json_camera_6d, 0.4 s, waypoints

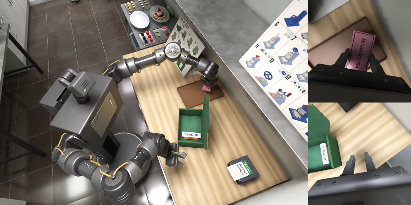R 145 312 1012, 55 50 67, -13 84 -52, 29. L 388 -132 1346, 21 25 95, 91 30 -28, 58. Base. Camera 1183, -9 -53 -84
{"right": {"position": [0.145, 0.312, 1.012], "rotation": [0.825, -0.202, -0.528, -0.128, 0.843, -0.523], "gripper": 0.029}, "left": {"position": [0.388, -0.132, 1.346], "rotation": [0.356, -0.920, 0.165, 0.911, 0.303, -0.279], "gripper": 0.058}, "base": [0.000, 0.000, 0.000]}

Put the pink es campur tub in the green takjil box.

{"right": {"position": [0.145, 0.312, 1.012], "rotation": [0.824, -0.203, -0.528, -0.128, 0.842, -0.524], "gripper": 0.029}, "left": {"position": [0.327, -0.120, 1.305], "rotation": [0.666, -0.742, 0.077, 0.694, 0.578, -0.429], "gripper": 0.054}, "base": [0.000, 0.000, 0.000]}
